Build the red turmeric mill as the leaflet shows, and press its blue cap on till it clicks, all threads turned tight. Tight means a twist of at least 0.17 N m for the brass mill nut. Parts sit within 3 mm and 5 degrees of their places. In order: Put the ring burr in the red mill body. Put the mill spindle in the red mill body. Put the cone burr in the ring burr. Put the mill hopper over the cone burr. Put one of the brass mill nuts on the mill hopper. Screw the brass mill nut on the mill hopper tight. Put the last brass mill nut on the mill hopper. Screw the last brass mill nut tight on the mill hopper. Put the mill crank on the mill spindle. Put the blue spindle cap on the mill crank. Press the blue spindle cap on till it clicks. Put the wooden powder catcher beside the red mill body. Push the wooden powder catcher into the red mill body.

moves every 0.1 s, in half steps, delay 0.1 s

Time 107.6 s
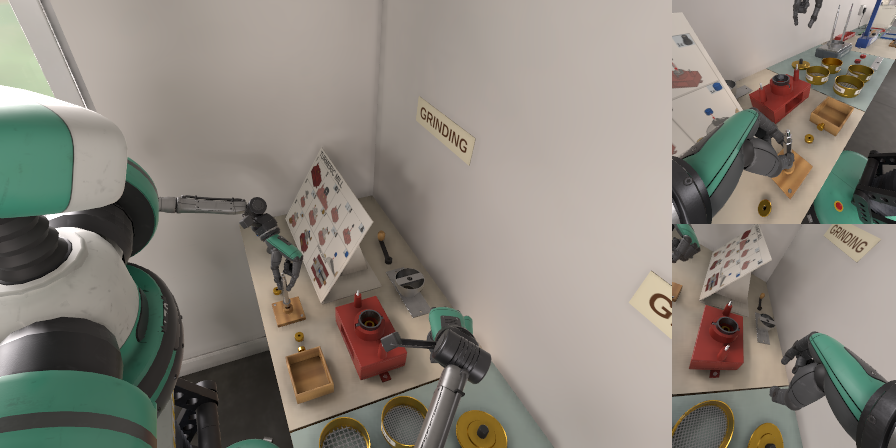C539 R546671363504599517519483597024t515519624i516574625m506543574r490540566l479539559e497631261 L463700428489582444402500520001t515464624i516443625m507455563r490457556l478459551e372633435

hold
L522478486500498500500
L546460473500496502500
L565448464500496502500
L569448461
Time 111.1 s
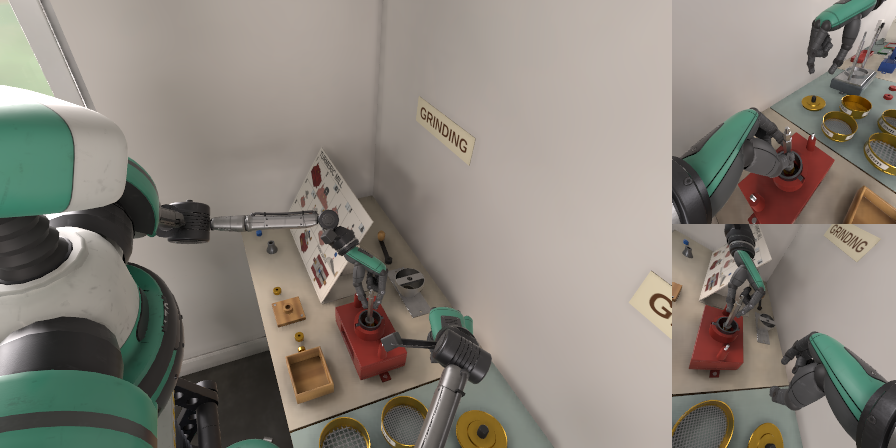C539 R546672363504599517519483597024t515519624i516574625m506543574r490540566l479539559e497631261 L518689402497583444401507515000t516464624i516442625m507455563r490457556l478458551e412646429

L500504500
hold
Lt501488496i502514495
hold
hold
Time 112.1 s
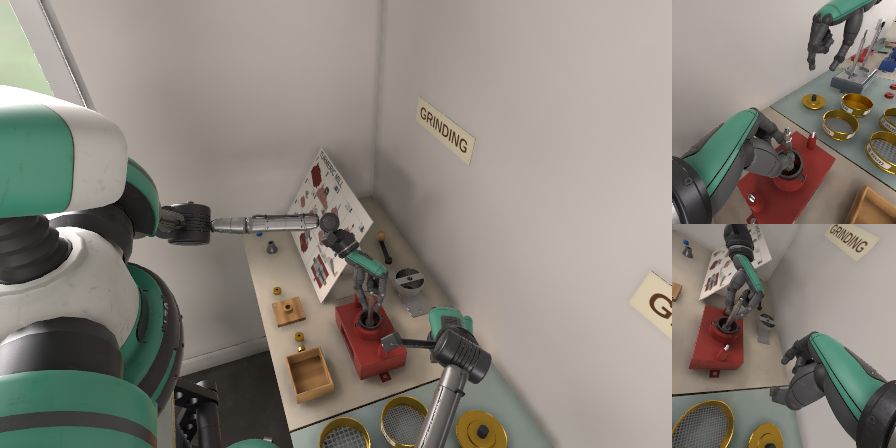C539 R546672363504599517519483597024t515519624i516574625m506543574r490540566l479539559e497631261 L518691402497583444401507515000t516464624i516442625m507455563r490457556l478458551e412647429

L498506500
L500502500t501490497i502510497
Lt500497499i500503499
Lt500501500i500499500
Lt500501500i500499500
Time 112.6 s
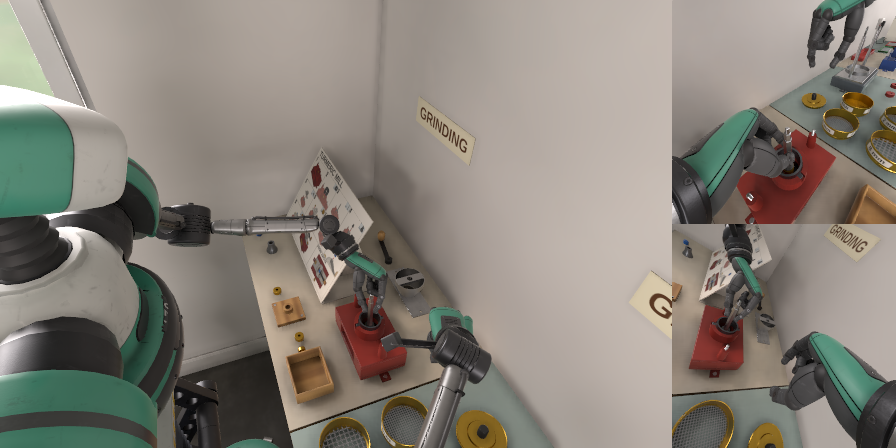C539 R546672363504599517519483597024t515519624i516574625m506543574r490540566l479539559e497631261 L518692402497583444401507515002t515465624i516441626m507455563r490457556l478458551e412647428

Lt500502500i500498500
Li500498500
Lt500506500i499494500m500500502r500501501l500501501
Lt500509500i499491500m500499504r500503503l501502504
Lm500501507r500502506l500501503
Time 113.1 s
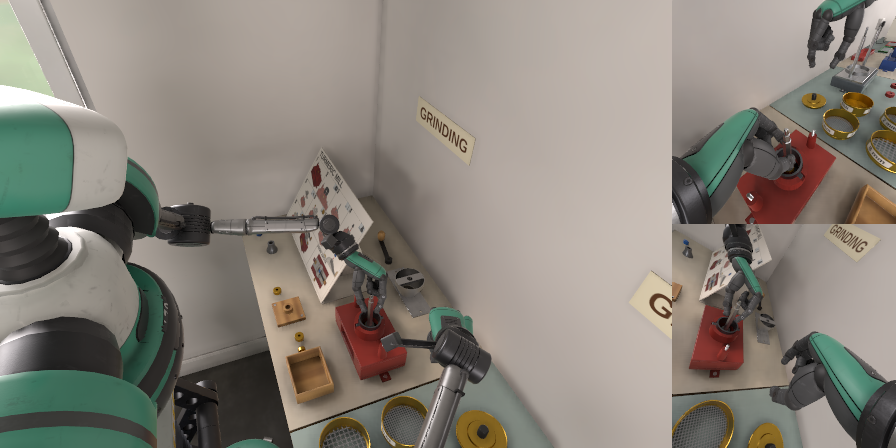C539 R546672363504599517519483597024t515519624i516574625m506543574r490540566l479539559e497631261 L518692402497583444401507515009t515469624i515437626m507455564r490458557l478458552e412647428

Lm500501504l501502505
Lm500502505r500500503l500500503
Lm500501504r500500502l500500503
Lr500500502l500500502
Lm500500502r500500502
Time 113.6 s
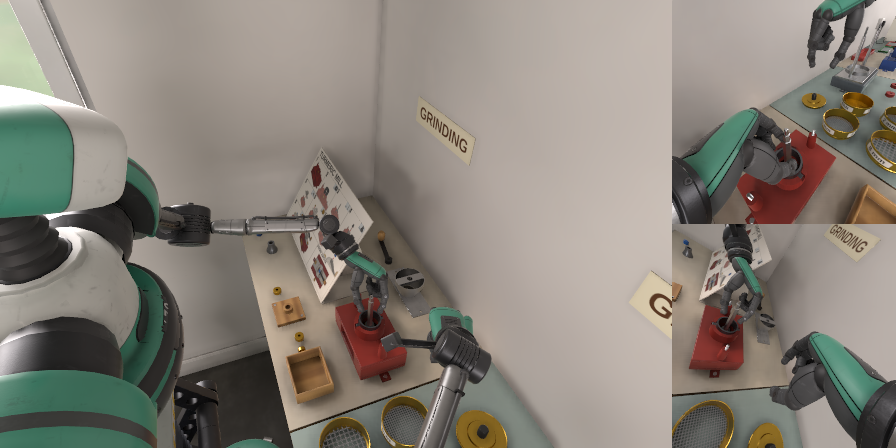C539 R546672363504599517519483597024t515519624i516574625m506543574r490540566l479539559e497631261 L518692402497583444401507515017t515476624i515430626m507457573r490460564l478460558e412647428

Lm499499502r500500502
Lr500500502l501500501
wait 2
L500482512l500501501
L500464524
L501450534
L499448535t500503500i500498499
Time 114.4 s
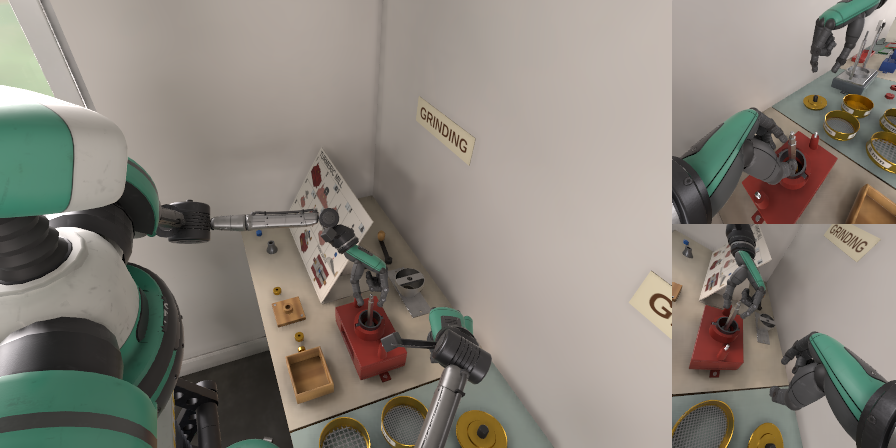C539 R546672363503599517519483597024t515519624i516574625m506543574r490540566l479539559e497631261 L518688405497583444401507515018t515476624i515430626m506456574r490460566l478461560e412646430

L492436540502494502500t500504500i500496499
L481430545509488503500t500504500i500496500
L460438543515480504500
L443454537519474505500
L424472548519472505500e406436545
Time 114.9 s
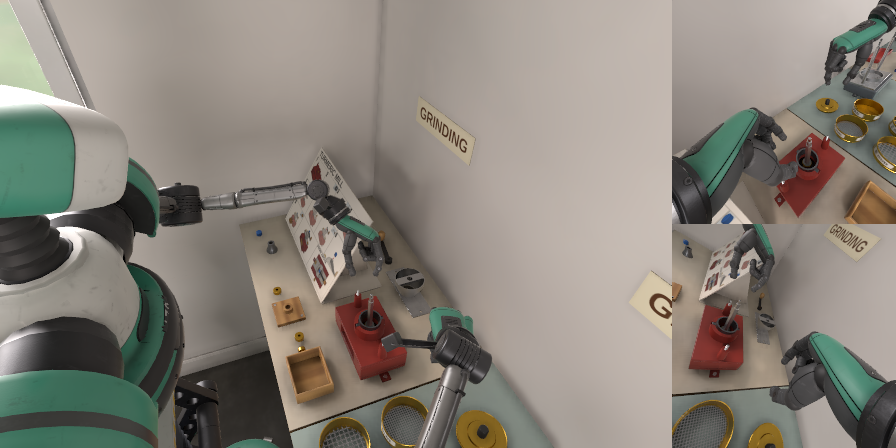C539 R546672363503599517519483597024t515519624i516574625m506543574r490540566l479539559e497631261 L511672417502588452400504502024t515480624i515426625m506456574r490460566l478461560e402636439

L415486566517472505500
L417500576513476506500
L425508576507482505500
L429516578505486505500
L429520580505486503500e438464493
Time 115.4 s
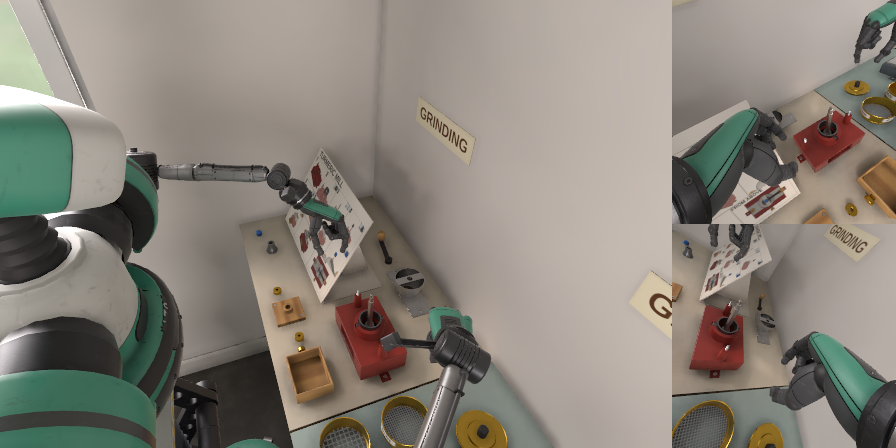C539 R546671363503599517519483597024t515519624i516574625m506543574r490540566l479539559e497631261 L493671434507592462401501484024t515480624i515426625m506456574r490460566l478461560e383620446

L424528587503488504500
L417534594503488504500
L416542596500490502500
L417546594500492502500
L421548591498494502500
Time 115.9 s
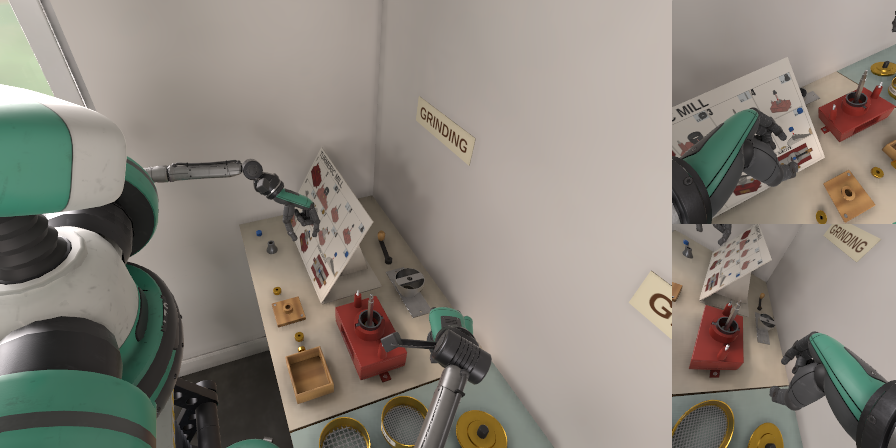C539 R546671363503599517519483597024t515519624i516574625m506543574r490540566l479539559e497631261 L474678456510593464403500474024t515480624i515426625m506456574r490460566l478461560e368620440

L425548589498494500500e487522482
L430550584498494500500
L431550579498496500500
L432552581498496500500
L430558584498496500500
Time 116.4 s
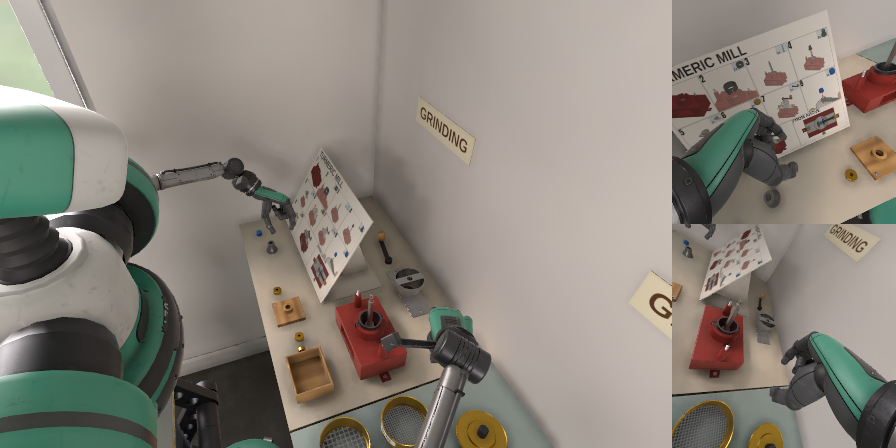C539 R546671363504599517519483597024t515519624i516574625m506543574r490540566l479539559e497631261 L453692480512592463405500469024t515480624i515426625m506456574r490460566l478461560e367628435

L435564577498496500500
L445566565
L468564539500498500500
L488556516
L498536500
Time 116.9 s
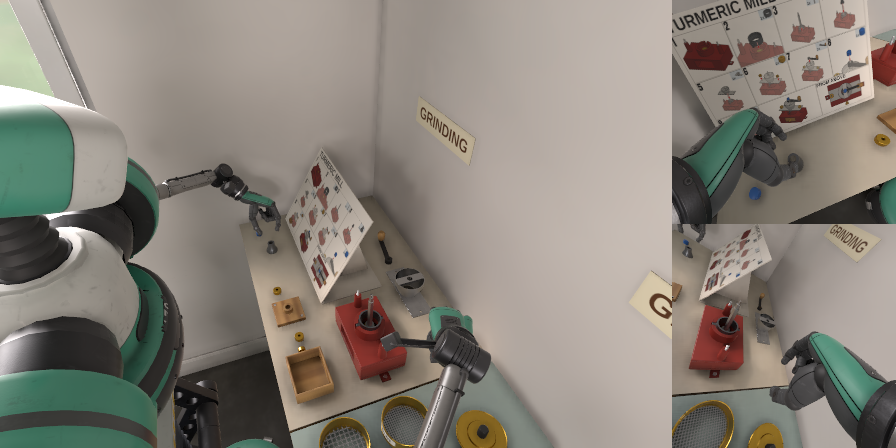C539 R546672363504599517519483597024t515519624i516574625m506543574r490540566l479539559e497631261 L442706492513591461405500468024t515480624i515426625m506456574r490460566l478461560e376633436

hold
hold
hold
hold
hold
L502516498
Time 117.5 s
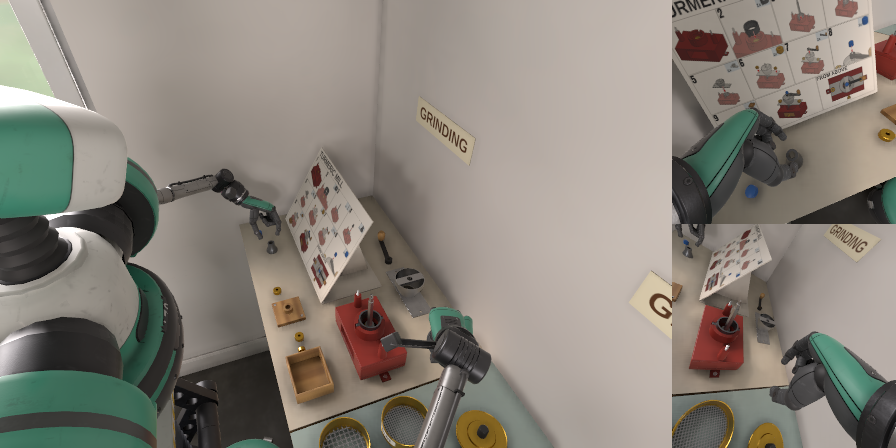C539 R546671363504599517519483597024t515519624i516574625m506543574r490540566l479539559e497631261 L442709492513591462405500467024t515480624i515426625m506456574r490460566l478461560e378635436

L505532495500502498500t500497500i500503500
L505540495t500496500i500504500m500500499l501500499
L502536498500500500500t501492499i501508499m500500497r500500498l501499498
L500524500t500499500i500502500m501500500r500500501l501500500
Lm500500501r500500501
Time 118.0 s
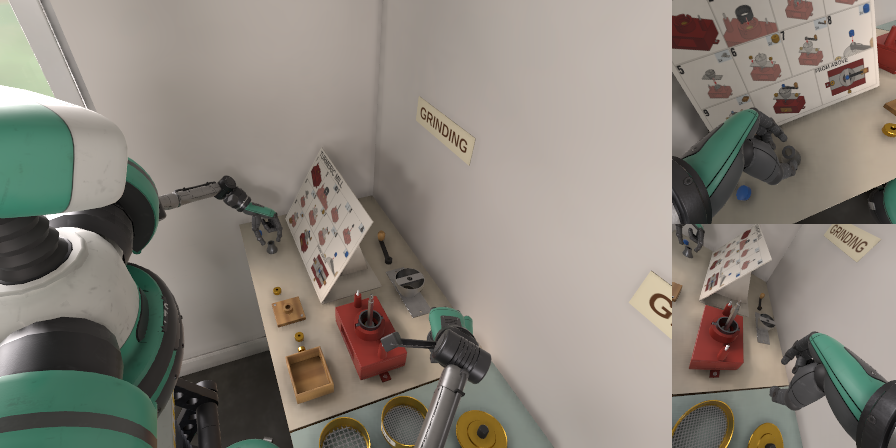C539 R546672363504599517519483597024t515519624i516574625m506543574r490540566l479539559e497631261 L443717492513591461405500468016t516475624i516431625m506456572r490460565l479461559e385638436

Ll500500501
Lt500499500i500502500
Lt500496500i500505500
hold
Lt500496500i500505500
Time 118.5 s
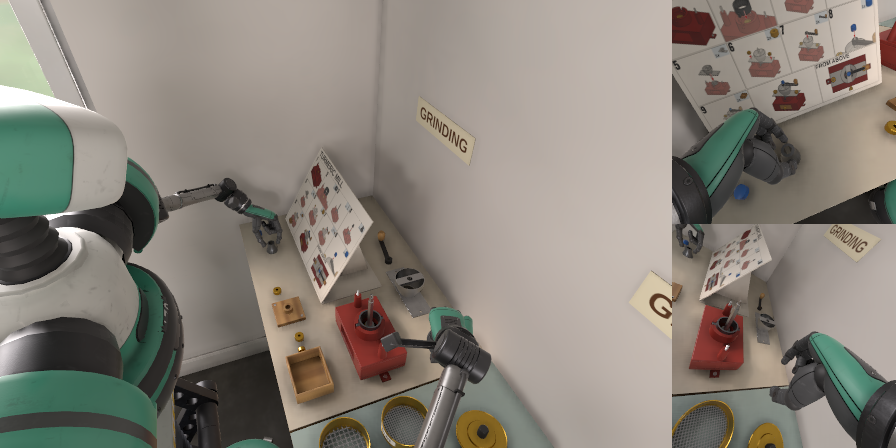C539 R546671363504599517519483597024t515519624i516574625m506543574r490540566l479539559e497631261 L443717492513591462405500468015t515474624i516433626m506456574r490460566l479461560e385639436

Lt500497500i500505500
Lt500497500
Lt500501500i500502499
Lt500496499i500506498r500500499l500500499
Lt500491498i501510497m500500497r500500497l500500497
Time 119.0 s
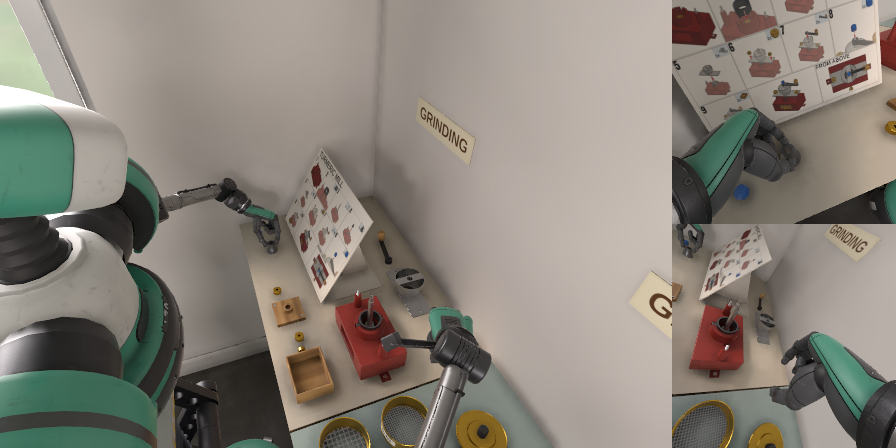C539 R546672363504599517519483597024t515519624i516574625m506543574r490540566l479539559e497631261 L443717492513591462405500468010t515472624i516436626m506456574r490460566l479461560e385639436

Lt501488497i502511497l501500497
L500498500m500500497r500500497
L498488500t501488497i502511497m500500497r500500497l501499498
L498476500i501511497m500500497l501500498
L500468500m500500497r500500497l500500498
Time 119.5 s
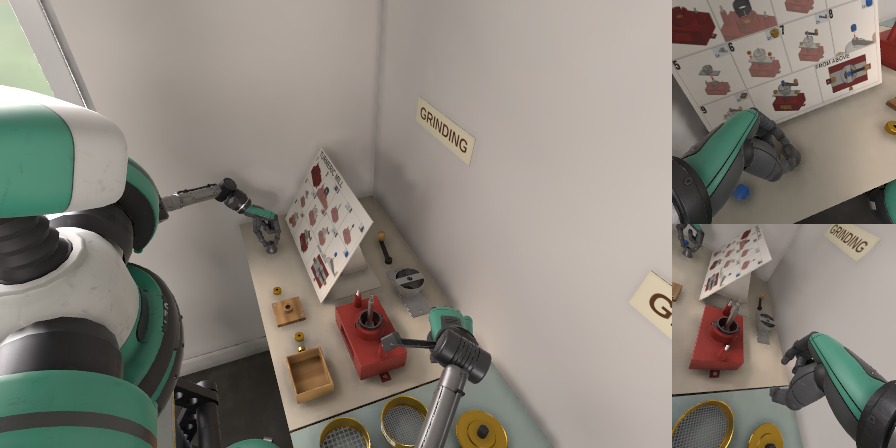C539 R546672363504599517519483597024t515519624i516574625m506543574r490540566l479539559e497631261 L443717492513591461405500468009t515471624i516438625m506456570r490460562l479461556e384638436

L500468500m500500497r500500497l500500498e479484505
L500480500e487486506
Lm500500497r500499497l500499498
hold
L500498500m500500497l500499498
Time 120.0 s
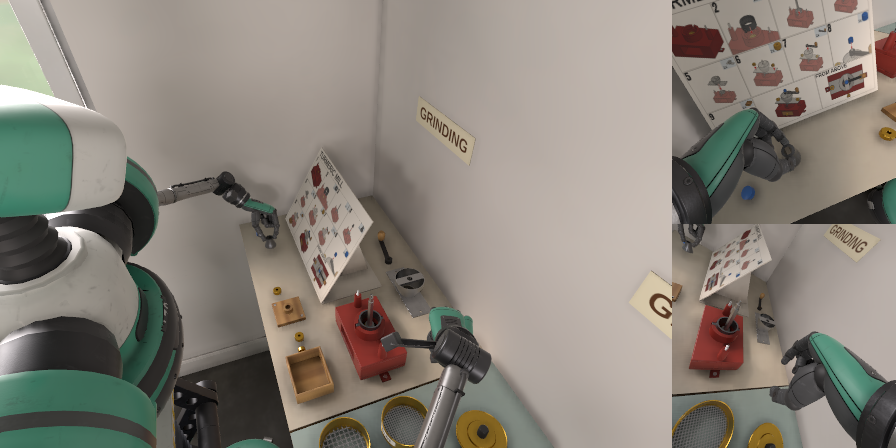C539 R546672363504599517519483597024t515519624i516574625m506543574r490540566l479539559e497631261 L443712492513591462405500468009t515471624i516438625m506456565r490460558l478460553e380636436

hold
Lm500499498r500499499l500499499
L508490489
L527474465500496500500
L542460443498494500500r499498499
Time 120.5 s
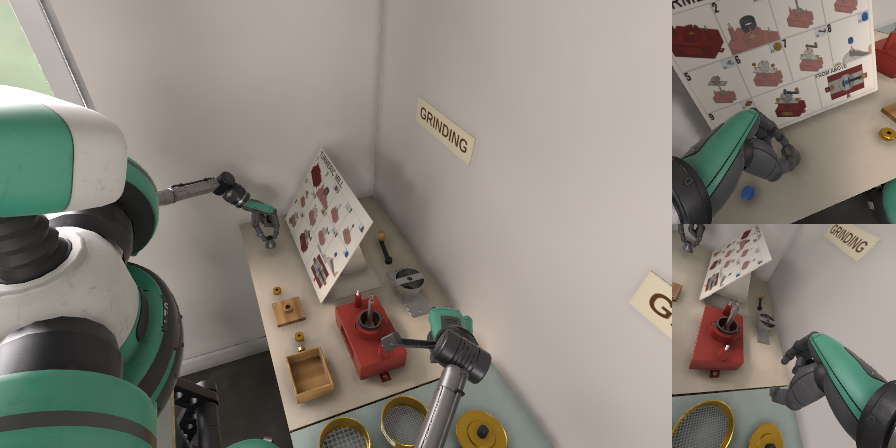C539 R546672363504599517519483597024t515519624i516574625m506543574r490540566l479539559e497631261 L443711491513591462405500468009t515471624i516438625m506455563r490459556l478458551e379636436

L551450425498492500500
L553448421498492500500
L551450425498492500500
L552452429498492500500e472468504
L557450424498492500500
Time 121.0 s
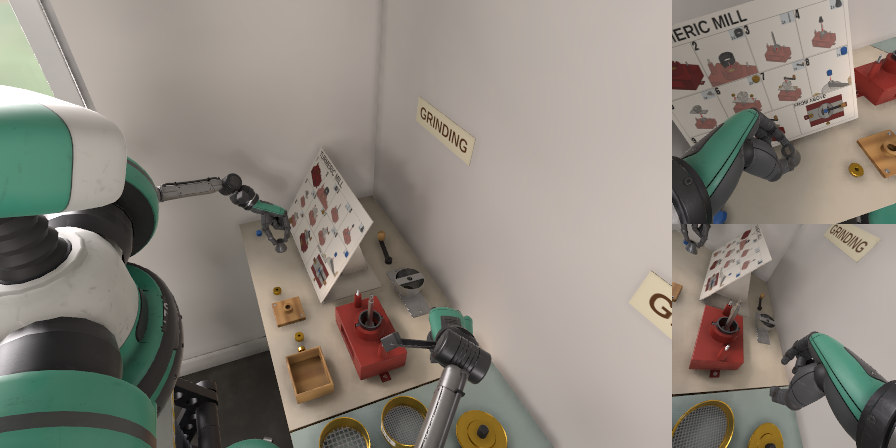C539 R546671363503599517519483597024t515519624i516574625m506543574r490540566l479539559e497631261 L455700474515591462408499462009t515471624i516438625m506455562r489457556l478458551e366631433

L562446419498490500500
L566444419498488500500
L565444421498486500500
L561448426498488500500
L562450428498488498500
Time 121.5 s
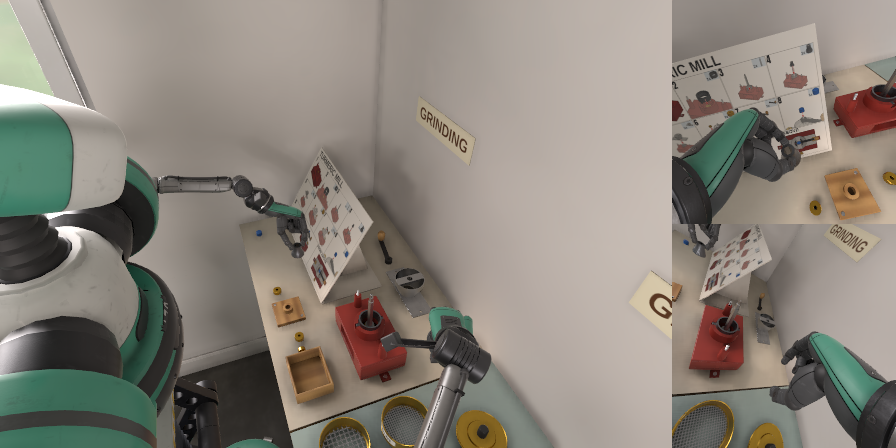C539 R546672363504599517519483597024t515519624i516574625m506543574r490540566l479539559e497631261 L471687455517591463412498453009t515471624i516438625m506455562r489457556l478458551e363622437

L563450425498488498500
L567448423498488498500
L569450421500488498500
L571452420500488498500
L570454418500488500500
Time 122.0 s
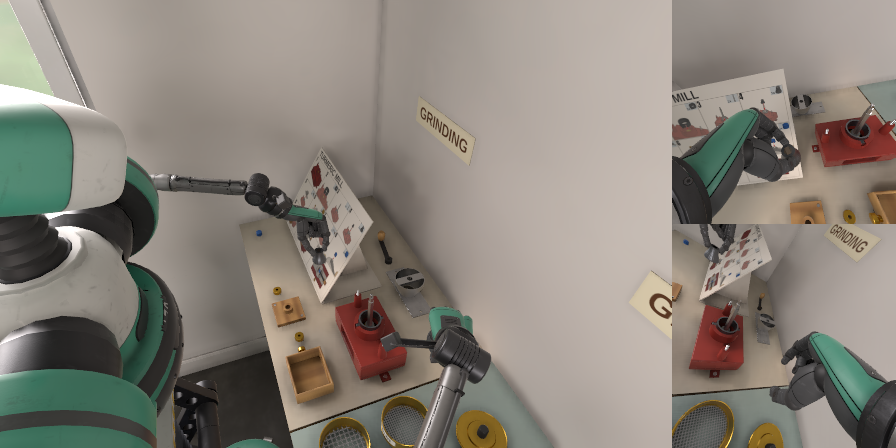C539 R546672363504599517519483597024t515519624i516574625m506543574r490540566l479539559e497631261 L488675436522591465417498445009t515471624i516438625m506455562r489457556l478458551e372622441

L569456421500490500500
L565458425502492498500
L565462425502492498500
L567464421500492498500
L565472423500492498500
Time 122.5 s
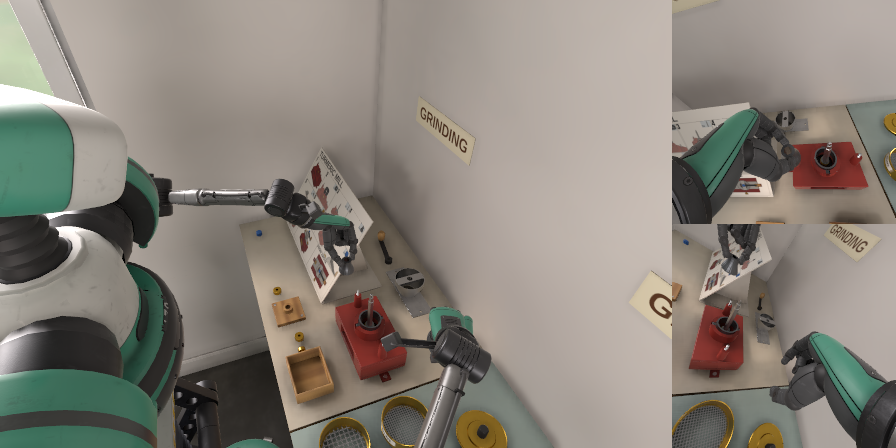C539 R546672363504599517519483597024t515519624i516574625m506543574r490540566l479539559e497631261 L505665417525591468422499438009t515471624i516438625m506455562r489457556l478458551e392636439

L558488430502492498500
L541512451
L519534477
L503536495
L498522500
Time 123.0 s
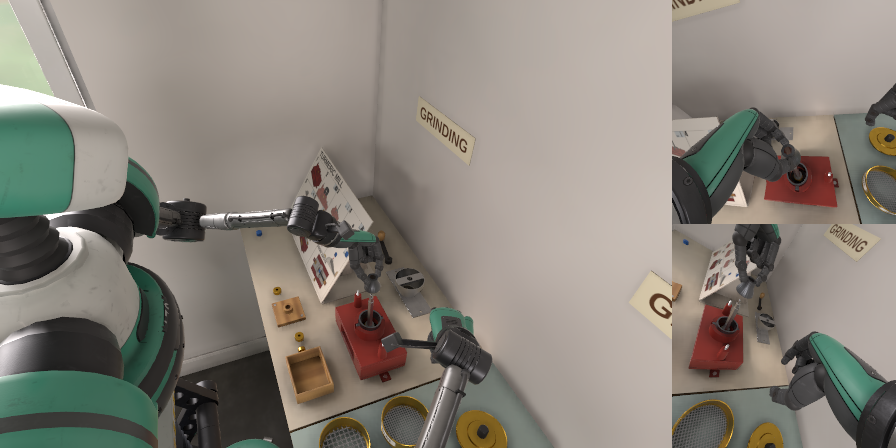C539 R546672363503599517519483597024t515519624i516574625m506543574r490540566l479539559e497631261 L518665402527591470425501434009t515471624i516438625m506455562r489457556l478458551e409646430

hold
hold
hold
L498506500
L498516500502500500500
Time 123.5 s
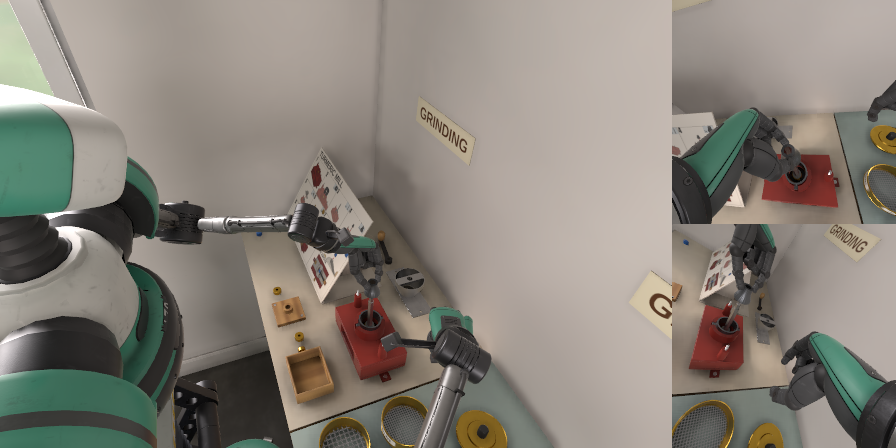C539 R546672363503599517519483597024t515519624i516574625m506543574r490540566l479539559e497631261 L518668402527591470425501434009t515471624i516438625m506455562r489457556l478458551e408646430

L498524500
L498524500502500500500
L498524500
L500522498
L500514498
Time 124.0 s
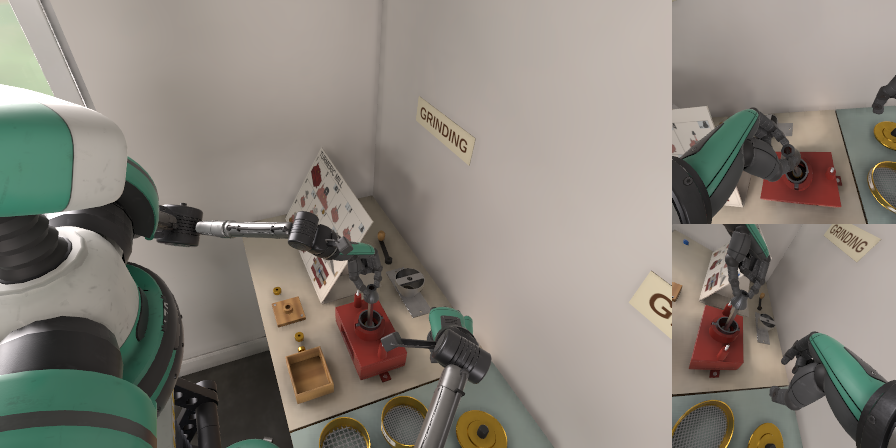C539 R546672363504599517519483597024t515519624i516574625m506543574r490540566l479539559e497631261 L517674402527592471425502434009t515471624i516438625m506455562r489457556l478458551e406647429

hold
hold
hold
hold
L500502502
L500504502
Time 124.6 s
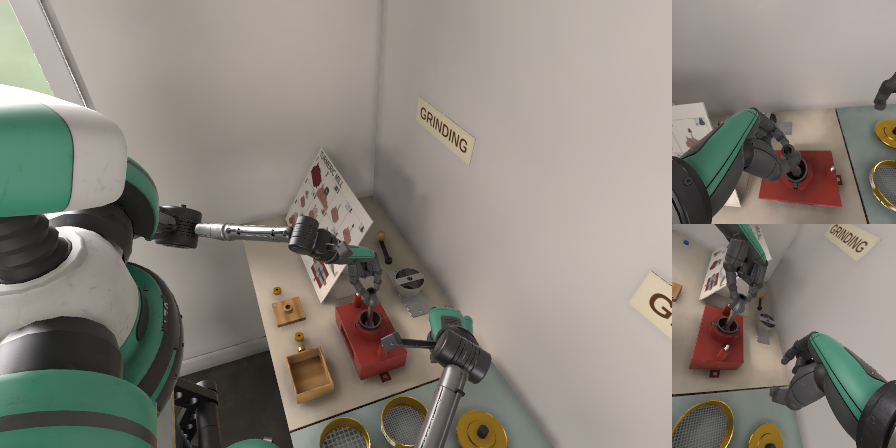C539 R546672363504599517519483597024t515519624i516574625m506543574r490540566l479539559e497631261 L517676402527592471425502434009t515471624i516438625m506455562r489457556l478458551e406648428

L500506502
L500504500
hold
hold
hold
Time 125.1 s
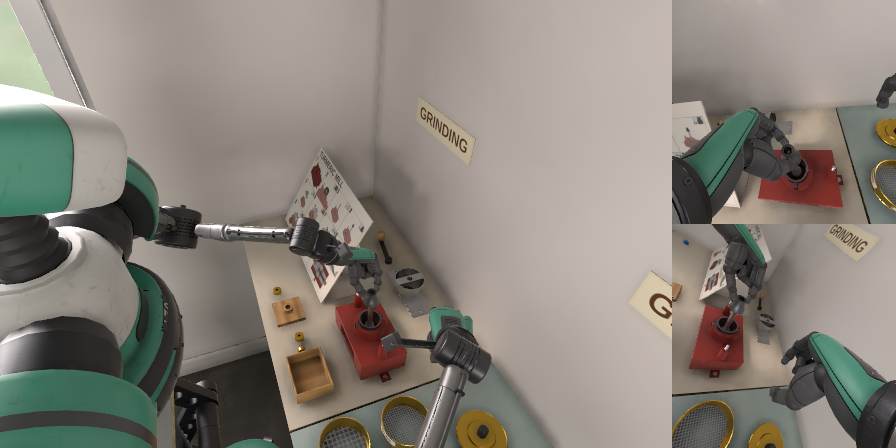C539 R546672363504599517519483597024t515519624i516574625m506543574r490540566l479539559e497631261 L518677402527592471425502434009t515471624i516438625m506455562r489457556l478458551e406648428

L498520500
L498540500
L498552498
L500548500
L498548500
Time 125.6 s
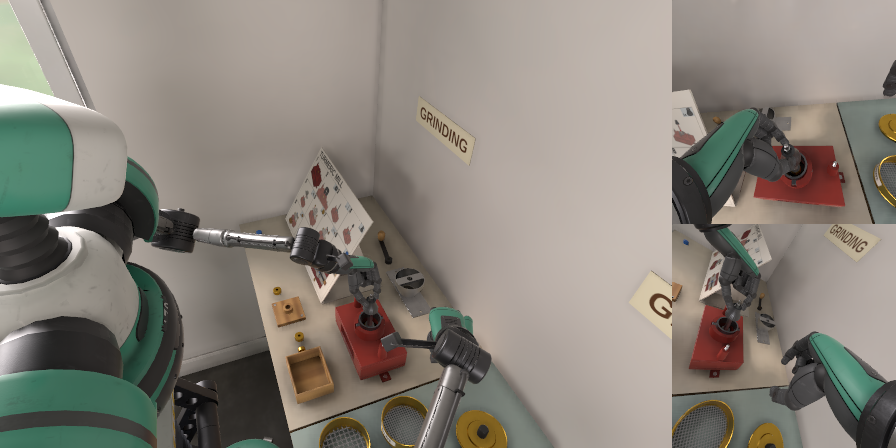C539 R546672363504599517519483597024t515519624i516574625m506543574r490540566l479539559e497631261 L517685402527592471425502434009t515471624i516438625m506455562r489457556l478458551e404649427

L498548500e495506493
L498550498e497506492
L500546500
L500528500500498500500
L500510500t501491498i501508498
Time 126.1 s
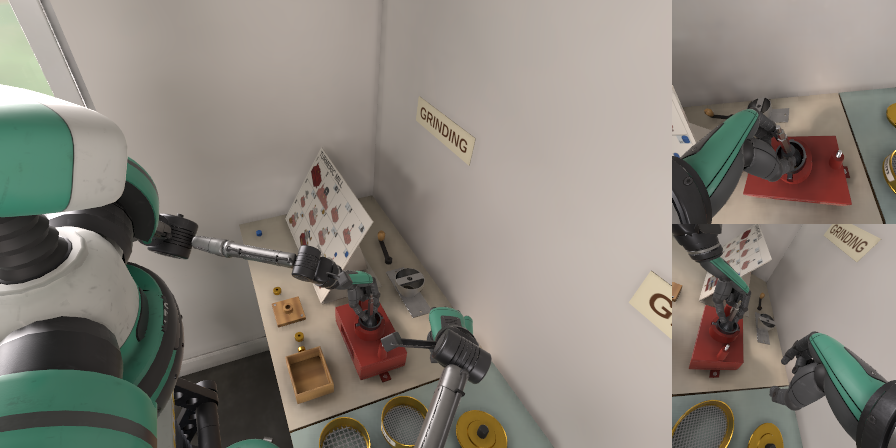C539 R546672363504599517519483597024t515519624i516574625m506543574r490540566l479539559e497631261 L517697402527592471425502434009t515471624i516438625m506455562r489457556l478458551e403651424

Lt500497499i500503499
Lt500501500i500499500
Lt500501500i500499500
Lt500502500i500498500
Lt500502500i500498500
Lt500506500i500494500m500500502r500501501l500501501
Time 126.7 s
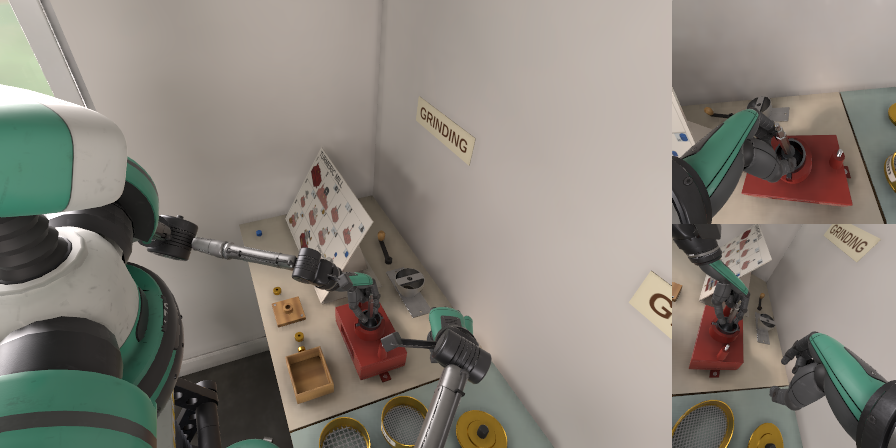C539 R546672363504599517519483597024t515519624i516574625m506543574r490540566l479539559e497631261 L517698402528592471425502434012t515472624i516436626m506455562r489457556l478458551e403652424

Lt500505500i500493500r500501502l500500503
Lt500503500m500502507r500502506l500501504
Lm500502508r500501504l501503504
Lm500501508r501503504l501502505
Lr500501505
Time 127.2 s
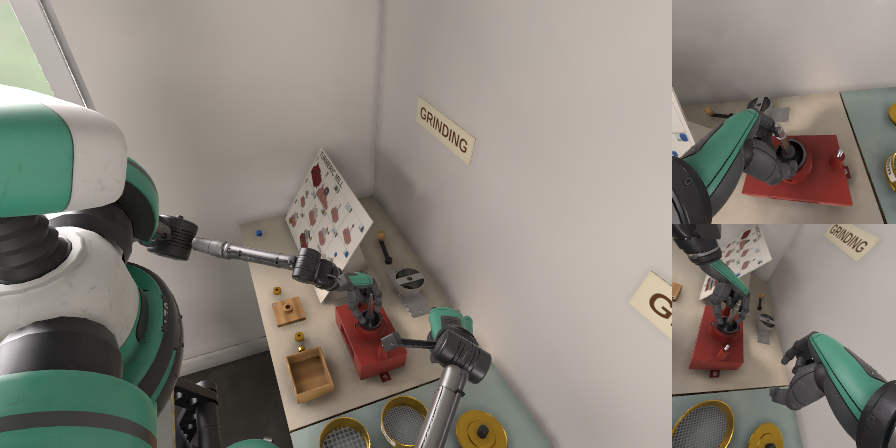C539 R546672363504599517519483597024t515519624i516574625m506543574r490540566l479539559e497631261 L517697402527592471425502434020t515478624i515429626m506457569r490459561l478460555e403652424

hold
Lm500500501r500499503l501500502
Lm500500501
hold
L496490503
L491470507
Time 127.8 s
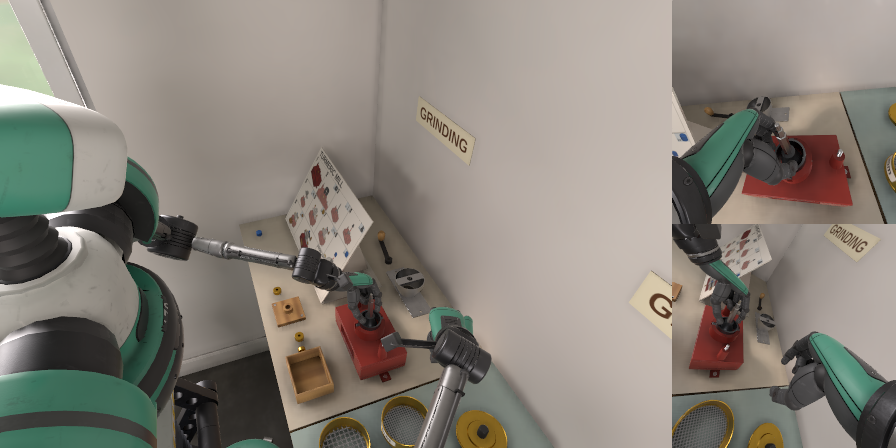C539 R546672363504599517519483597024t515519624i516574625m506543574r490540566l479539559e497631261 L517697402527592471425502434020t515478624i516428626m506457574r490460566l479461560e403652424

L486456514
L484448517
L487446518
L493440523500500502500
L513438532501498504500t500506500i499495500
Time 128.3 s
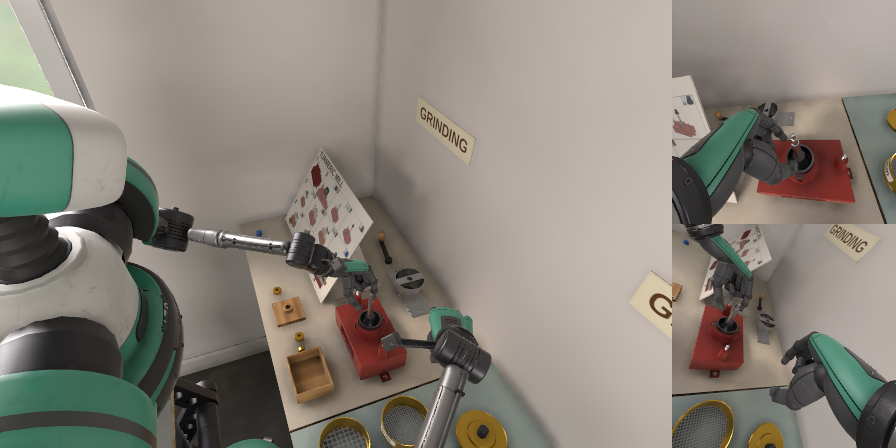C539 R546671363504599517519483597024t515519624i516574625m506543574r490540566l479539559e497631261 L514687406528592471425502433020t515478624i516428626m506457574r490460566l479461560e400648428

L539436545503494506500t500511500i499489500
L556440550503490506500t500516500i499485500e566484510
L560448549503488506500t500518500i500483500
L565456553503484508500t500518500i500483500
L575462563504478510500t500516500i500485499
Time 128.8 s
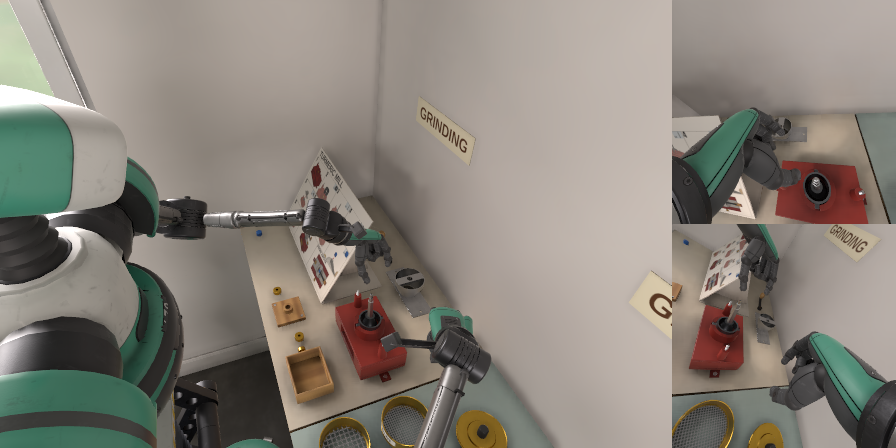C539 R546672363504599517519483597024t515519624i516574625m506543574r490540566l479539559e497631261 L525671418525594475430499428048t515496625i515409626m506457574r490460566l479461560e416644431

L575470569505470507500
L567484565505468507500
L558500564505466505500
L559510566503464504500
L552524563502470500500
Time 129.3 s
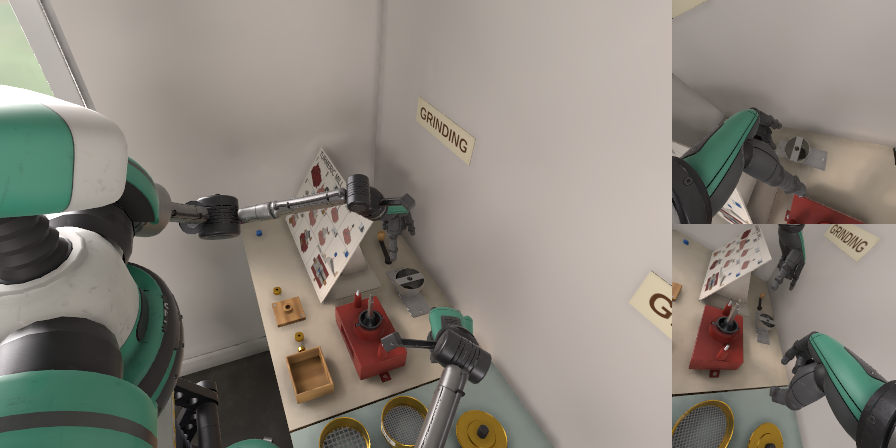C539 R546672363504599517519483597024t515519624i516574625m506543574r490540566l479539559e497631261 L541667433524596483448498414067t515509624i514398625m506457574r490460566l479461560e433640427

L538540549501482496500
L521568533503492493500
L511594519
L504616510501500496500e497518482
L501624504e501518478
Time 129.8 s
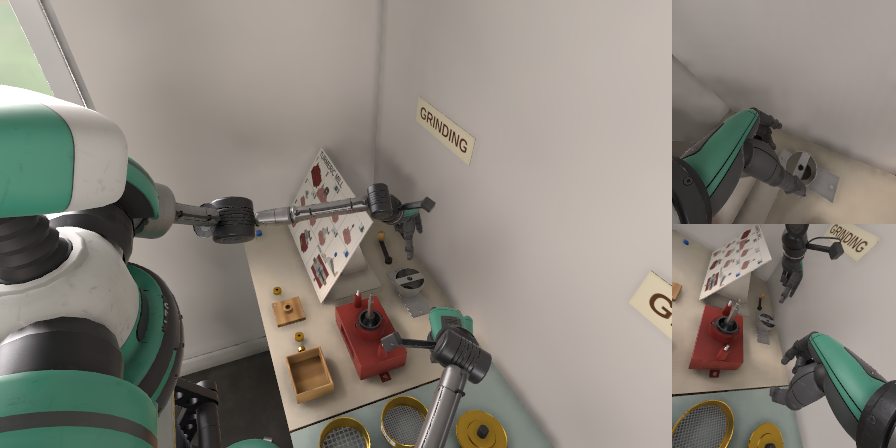C539 R546672363504599517519483597024t515519624i516574625m506543574r490540566l479539559e497631261 L549679444527595488461499408067t515509624i515398625m506457574r490460566l479461560e441639421

L498616500e506514475
L500596498e512510474
L498564498
L498530498
hold
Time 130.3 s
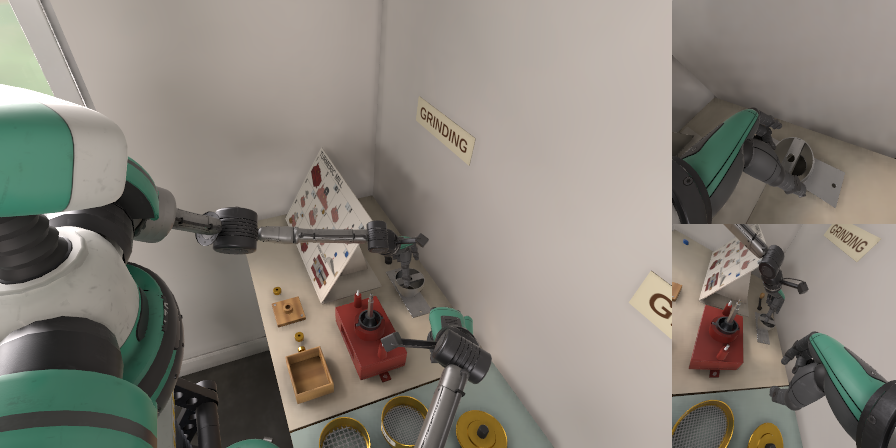C539 R546672363503599517519483597024t515519624i516574625m506543574r490540566l479539559e497631261 L549705445528595488461500408067t515509624i515398625m506457574r490460566l479461560e443641415

hold
hold
L498518500
L498534500
L496542499500498500500
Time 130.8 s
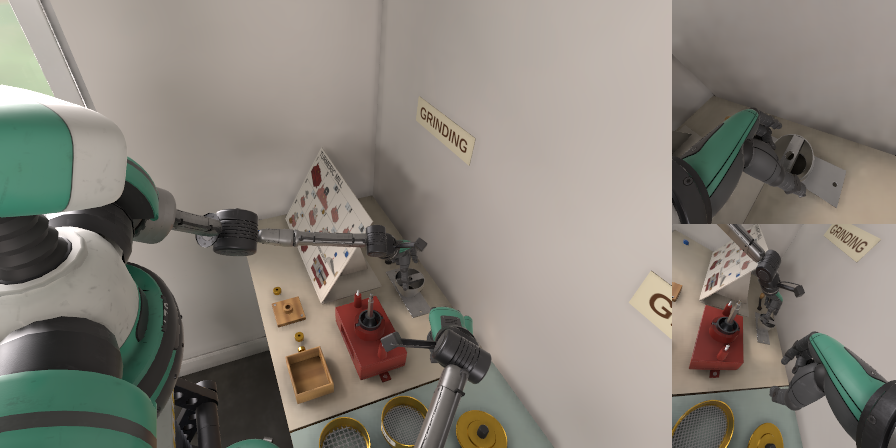C539 R546671363504599517519483597024t515519624i516574625m506543574r490540566l479539559e497631261 L549708445528595488461500408067t515509624i515398625m506457574r490460566l479461560e443641415

L498536500
L498522500
hold
hold
L498500500t500496500i500502500
Lt500491500i500508500
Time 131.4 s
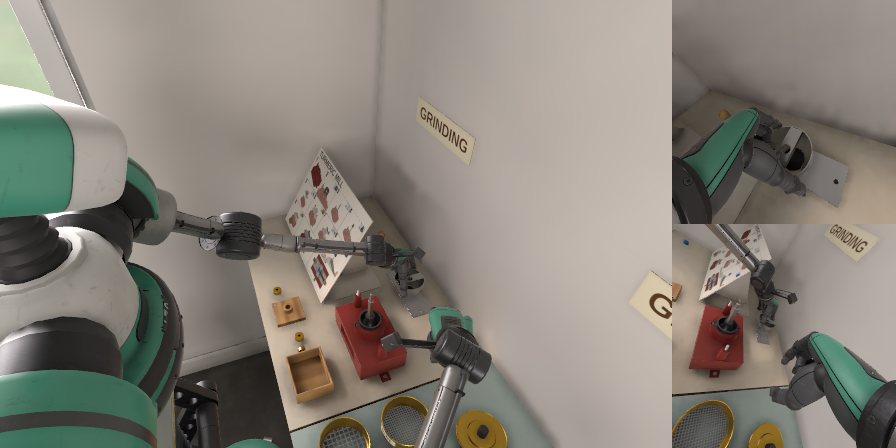C539 R546672363504599517519483597024t515519624i516574625m506543574r490540566l479539559e497631261 L549714445529595488462500408067t515509624i515398625m506457574r490460566l479461560e445641412

Lt500487500i500510500
Lt500498501i500499500
Lt500494502i500502502m500500499r500500499l500500499
Lt501493502i501505502m500500497r500500497l500500497
L500498500t501488500i501511501
